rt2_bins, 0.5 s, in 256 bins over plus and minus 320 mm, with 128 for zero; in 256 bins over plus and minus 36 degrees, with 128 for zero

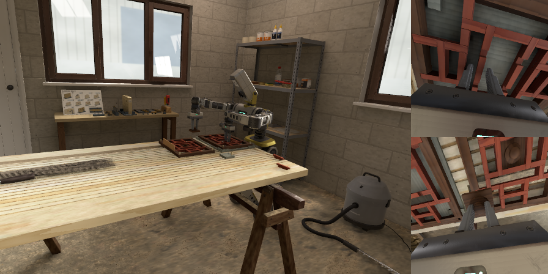R 540 -40 876, 0 0 -100, 100 0 0, 24. L 312 87 788, 0 0 -100, 0 -100 0, 30. Base. Camera 1471 1655 1312, -50 -83 -25, -86 51 6

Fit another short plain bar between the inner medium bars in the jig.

0 128 128 128 128 128 128 255 126 162 144 128 127 80 185 128 128 128
